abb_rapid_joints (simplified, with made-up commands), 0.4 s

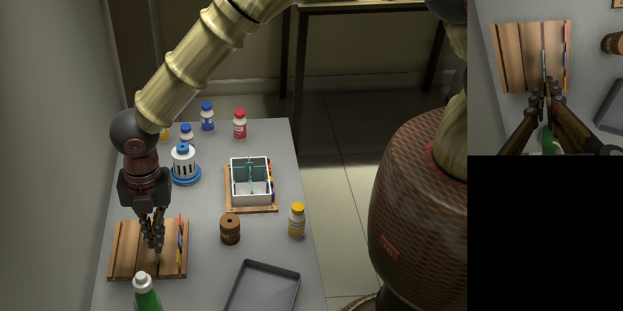R joints 17 34 27 78 0 41 -83, 654 -191 88, 0 0 -100, -91 42 0, 2. Torso joints 282. Base. Camera 797 497 914, -32 -68 -66, -90 44 -2
MoveAbsJ [17.3,34.0,26.6,77.8,0.3,41.3,-82.7], v10, fine, tool0;
g_MoveTo 1.5;
Set_torso [282.0];
Set_base [0.0,0.0,0.0];

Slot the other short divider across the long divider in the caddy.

MoveAbsJ [19.7,27.5,27.4,83.3,0.5,41.7,-71.7], v150, fine, tool0;
g_MoveTo 0.0;
Set_base [-0.1,0.1,0.0];
